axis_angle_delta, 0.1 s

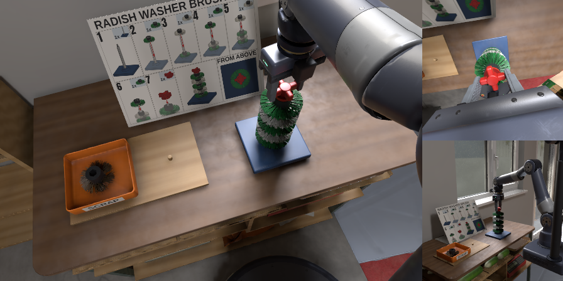R 539 -1 234, 0 -1 -100, 27 -96 1, 53. Base. Camera 191 171 718, 47 -1 -88, -14 -99 -6

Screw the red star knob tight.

position: 0.1 0.0 0.1; rotation: -0.01 0.01 -1.00 4.3; gripper: 4.0
base: 0.0 0.0 0.0
